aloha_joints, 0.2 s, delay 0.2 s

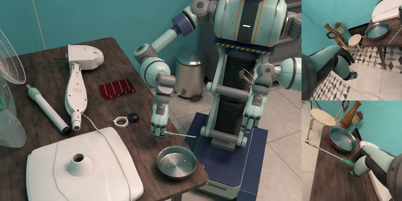R joints 53 38 -50 95 39 -75 29, 640 -214 45, 2 -8 -100, 98 21 0, 3, tips 14 38 124, 23 57 125, 6 55 124, -10 42 56. L joints 85 39 -86 116 51 -84 78, 545 105 123, 0 0 -100, -100 0 0, 31, tips 15 -23 124, 24 -70 125, 7 -70 125, -10 -40 66. Torso joints 292. Camera 1496 97 982, -71 -29 -64, -38 93 0
[1.489, 0.677, -1.498, 2.026, 0.883, -1.472, 1.369, 0.33, 0.015, -0.023, 0.124, 0.024, -0.070, 0.125, 0.007, -0.070, 0.125, -0.010, -0.040, 0.066, 0.923, 0.664, -0.867, 1.660, 0.682, -1.306, 0.498, 0.03, 0.014, 0.038, 0.124, 0.023, 0.057, 0.125, 0.006, 0.055, 0.124, -0.010, 0.042, 0.056, 0.292]

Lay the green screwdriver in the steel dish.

[1.489, 0.677, -1.498, 2.026, 0.883, -1.472, 1.369, 0.33, 0.015, -0.024, 0.124, 0.024, -0.069, 0.125, 0.007, -0.070, 0.125, -0.010, -0.041, 0.065, 0.925, 0.664, -0.866, 1.662, 0.684, -1.310, 0.499, 0.02, 0.014, 0.039, 0.123, 0.024, 0.056, 0.124, 0.006, 0.056, 0.125, -0.010, 0.041, 0.062, 0.292]
